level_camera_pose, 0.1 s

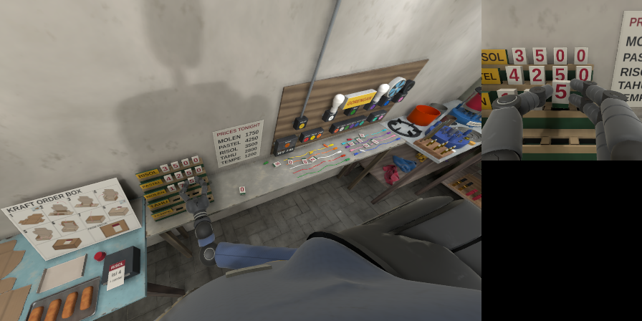R -259 721 475, -37 -5 93, 93 6 37, 28, tips 0 -27 176, 15 24 178, -15 24 178. Base. Head -21 49. Camera 885, 0 75 66, 100 0 0
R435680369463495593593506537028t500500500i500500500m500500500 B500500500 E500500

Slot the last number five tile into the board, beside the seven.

R435681369463495593593506537014t500515495i500491497m500489497
